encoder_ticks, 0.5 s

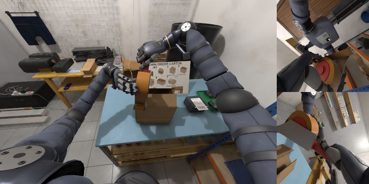R joints 86 0 -48 55 105 -83 -79, 575 133 1170, 23 46 -86, -60 76 24, 0, tips 65 96 79, 22 57 89, 5 51 81, -12 48 75, -29 49 74. L joints 42 34 -20 93 149 -97 -140, 433 119 1141, 5 -100 2, 99 5 -16, 96, tips 15 11 123, 22 -105 124, 5 -106 126, -11 -102 122, -28 -100 105. Torso joints 678. Base. Head 17 43. Camera 130 25 1395, 70 22 -68, 30 -96 0
3029,2049,1499,2677,3243,1105,1150,0,65,96,79,22,57,89,5,51,81,-12,48,75,-29,49,74,2525,2436,1823,3110,3739,946,449,96,15,11,123,22,-105,124,5,-106,126,-11,-102,122,-28,-100,105,678,0,0,2048,2244,2537

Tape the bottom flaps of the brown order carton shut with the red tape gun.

3026,2045,1498,2683,3239,1112,1156,0,64,95,80,22,54,85,5,50,77,-12,47,72,-29,48,70,2522,2437,1825,3114,3738,950,447,87,11,-25,125,19,-74,128,7,-87,127,-10,-96,123,-28,-100,105,679,0,0,2048,2243,2536
